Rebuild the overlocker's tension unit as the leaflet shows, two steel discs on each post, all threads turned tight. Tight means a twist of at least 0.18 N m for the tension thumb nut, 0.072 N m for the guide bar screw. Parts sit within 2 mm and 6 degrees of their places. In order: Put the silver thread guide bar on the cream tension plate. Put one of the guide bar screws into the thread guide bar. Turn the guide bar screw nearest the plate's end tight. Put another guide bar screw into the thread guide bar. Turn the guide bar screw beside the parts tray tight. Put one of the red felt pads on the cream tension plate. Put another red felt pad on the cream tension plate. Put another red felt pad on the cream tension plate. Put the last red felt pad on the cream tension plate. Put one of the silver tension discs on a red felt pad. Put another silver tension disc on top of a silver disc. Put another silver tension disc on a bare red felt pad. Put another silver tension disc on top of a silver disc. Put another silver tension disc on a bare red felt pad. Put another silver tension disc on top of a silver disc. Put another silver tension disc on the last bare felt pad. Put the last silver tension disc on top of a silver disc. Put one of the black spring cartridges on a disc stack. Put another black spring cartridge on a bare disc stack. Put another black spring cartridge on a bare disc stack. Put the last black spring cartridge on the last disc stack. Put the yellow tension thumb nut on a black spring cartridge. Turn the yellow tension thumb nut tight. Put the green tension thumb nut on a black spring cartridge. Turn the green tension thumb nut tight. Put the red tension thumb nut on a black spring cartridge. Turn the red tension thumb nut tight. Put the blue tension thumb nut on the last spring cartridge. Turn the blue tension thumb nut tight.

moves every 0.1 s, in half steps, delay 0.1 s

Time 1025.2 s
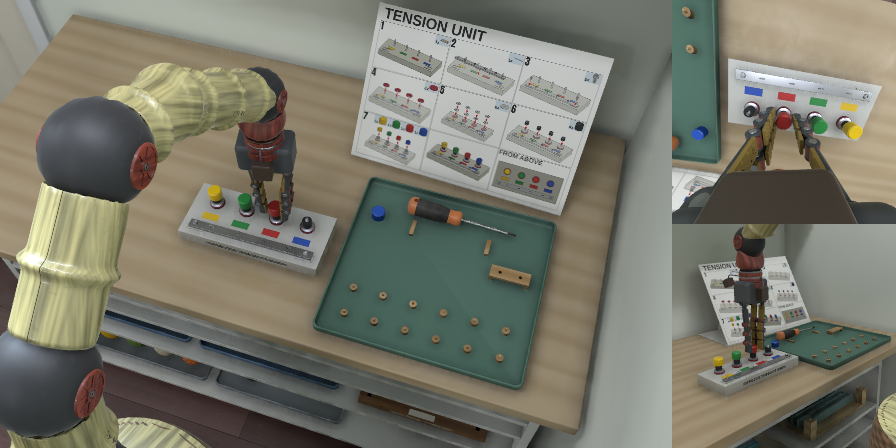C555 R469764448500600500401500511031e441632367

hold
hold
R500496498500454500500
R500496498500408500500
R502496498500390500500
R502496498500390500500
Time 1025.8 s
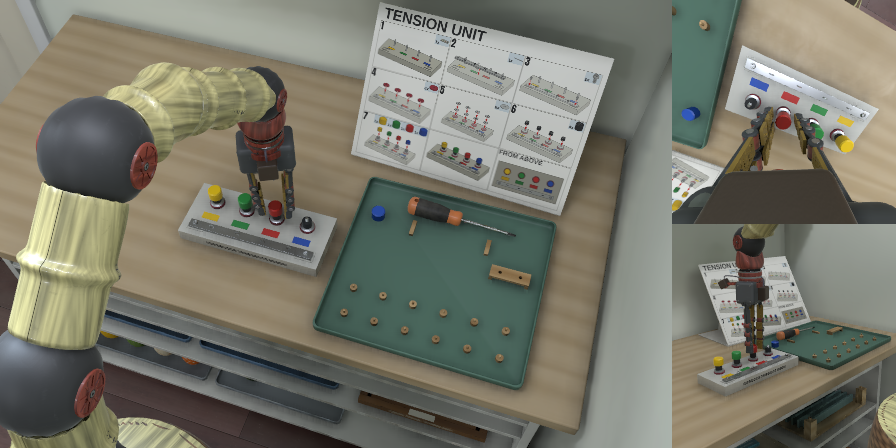C555 R469764448500600500403500477033e441633367

R502496498500390500500
R502496498502390500500
R502496498502390500500
R500496496500390500500
R500496496500390500500
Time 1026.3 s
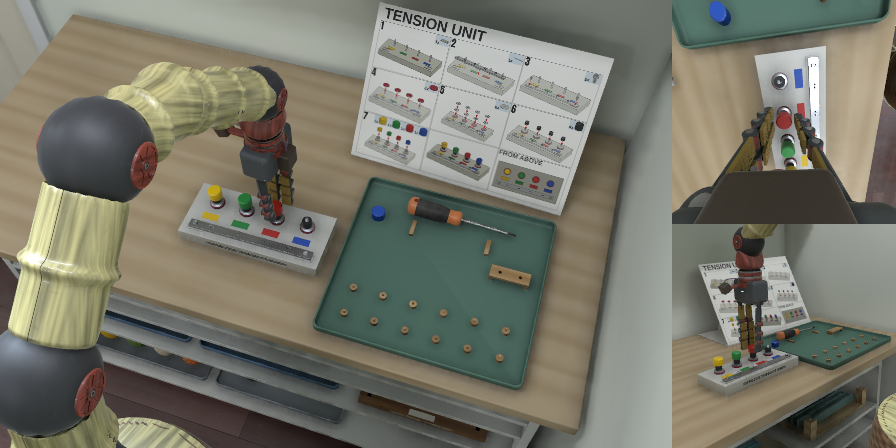C555 R469764448500600500471500404033e441633367

R502496498500390500500
R502496498500390500500
R502496498500390500500
R500496498500390500500
R500496498500392500500
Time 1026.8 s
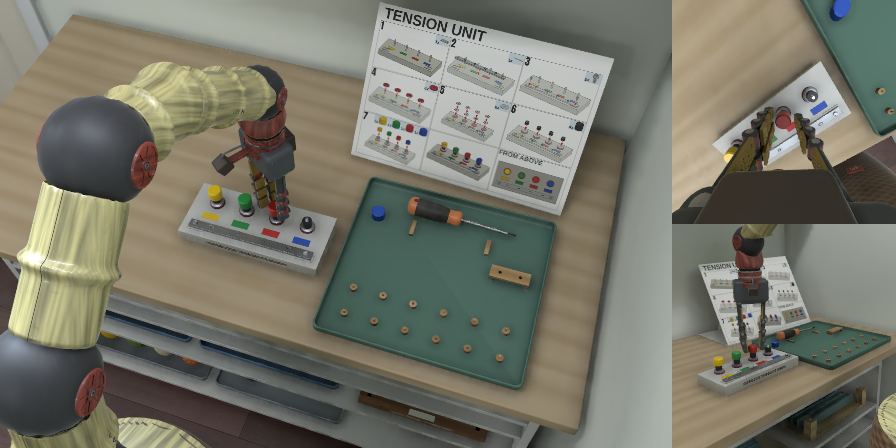C555 R470764448500600499560499420033e441633367

R500498498502392500500
R502498498502390500500
R502496498500390500500
R500496500500390500500
R500496500500390500500
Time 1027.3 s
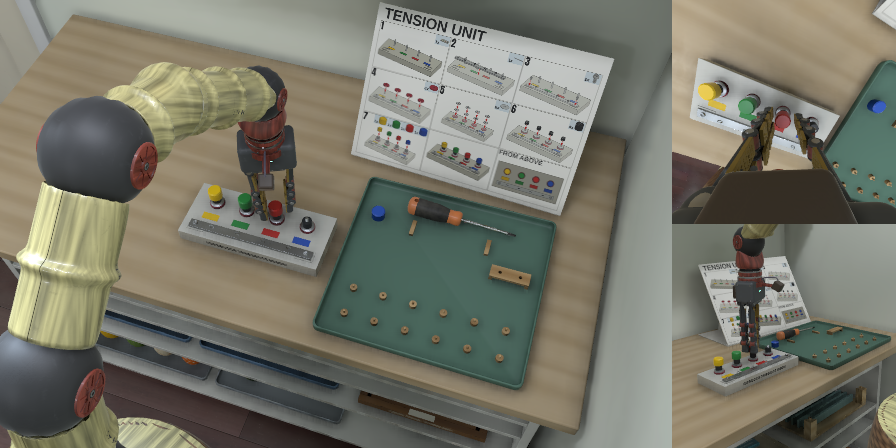C555 R470764448501600500598499521033e441633367

R500496498500390500500
R500496496502390500500
R500496496502390500500
R500496498500390500500
R498498498500390500500
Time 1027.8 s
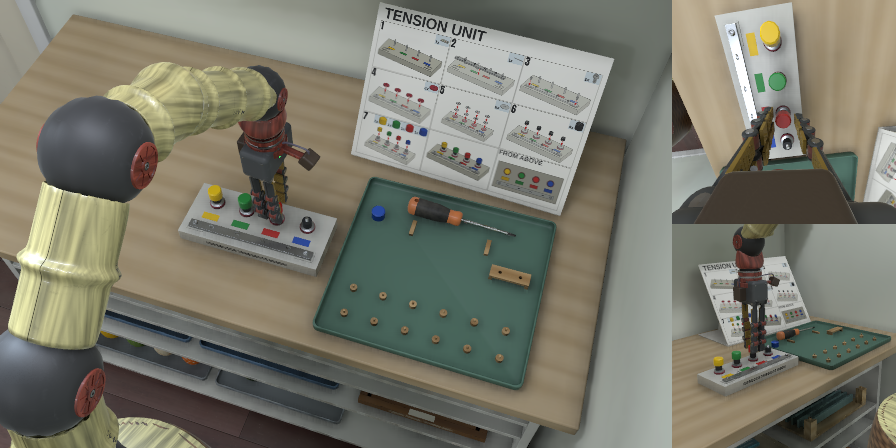C555 R470764449500600500531500595033e441633367

R498498498502390500500
R500496496502390500500
R500494496500392500500
R500496496500400500483
R500498498500438500500
